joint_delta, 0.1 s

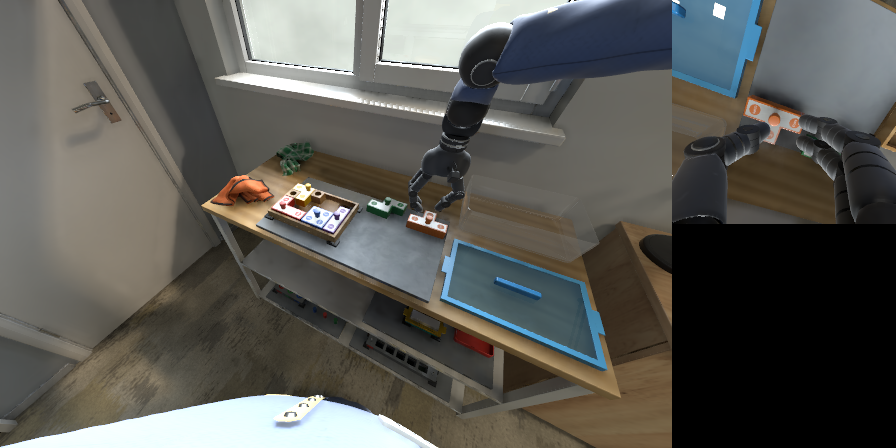R joints 122 32 -115 115 -72 21 78, 685 -123 119, 0 1 -100, -6 100 1, 35, tips 0 -30 176, 15 28 178, -15 28 178. Torso joints 487. Camera 134 15 545, 68 18 -71, 25 -97 0

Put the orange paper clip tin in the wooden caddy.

R495509492502499489502501t500500500i500500500m500500500
